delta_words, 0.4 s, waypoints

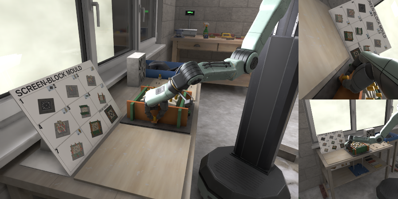R 32 414 782, -2 92 38, -100 -2 0, 5, tips 20 39 149, 22 70 151, 8 54 76, -14 52 68. Base. Camera 466, 1 40 92, 100 -2 0

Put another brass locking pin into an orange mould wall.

R up 3 tipaway 0 open 4t500496500i500505500m500499501r500499500 B500500500
